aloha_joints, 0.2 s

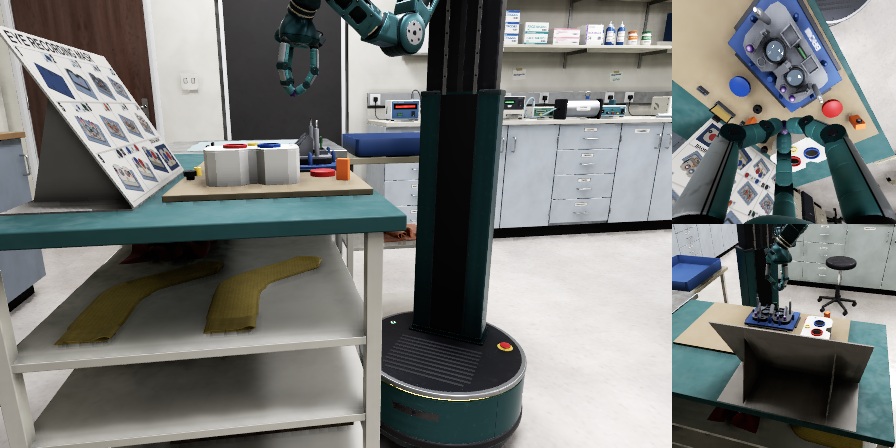R joints 26 25 97 -46 -113 -101, 436 -259 1053, 9 -8 -99, 56 83 -1, 6, tips 0 -11 152, 10 6 152, -10 6 152. Torso joints 836. Base. Camera 1328 317 1014, -86 -45 -26, -46 89 -1
[0.453, 0.431, 1.689, -0.797, -1.974, -1.769, 0.04, 0.000, -0.011, 0.152, 0.010, 0.006, 0.152, -0.010, 0.006, 0.152, 0.836, 0.000, 0.000, 0.000]

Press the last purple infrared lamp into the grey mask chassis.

[0.524, 0.328, 1.839, -0.782, -1.975, -1.546, 0.00, 0.000, 0.002, 0.144, -0.007, -0.004, 0.141, 0.007, -0.004, 0.141, 0.836, 0.000, 0.000, 0.000]
